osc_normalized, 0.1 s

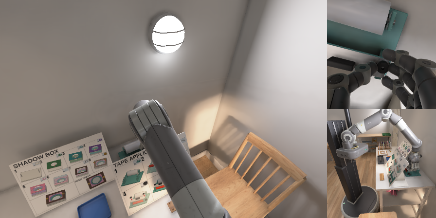R 657 235 94, 0 1 -100, 65 -76 0, 20, tips 0 -20 175, 30 10 175, 0 23 178, -30 12 175. Base. Camera 25 156 937, 77 -1 -64, -1 -100 0

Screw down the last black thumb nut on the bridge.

[0.003, 0.003, 0.000, 0.001, 0.001, -0.359, 0.94, 0.000, 0.000, 0.000, 0.000, 0.000, 0.000, 0.000, 0.000, 0.000, 0.000, 0.000, 0.000, 0.000, 0.000, 0.000]
